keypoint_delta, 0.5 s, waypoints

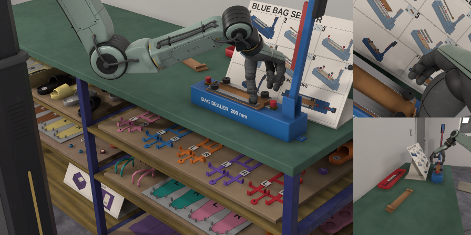R 204 699 1495, 1 100 0, 72 0 69, 76, tips 8 10 147, 31 105 150, 8 105 150, -14 48 80. Base. Camera 795, -2 46 89, 100 5 0

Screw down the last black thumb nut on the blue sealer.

R493505502493500499502501504t521496501i500500500m500500500r500500500 B500500500
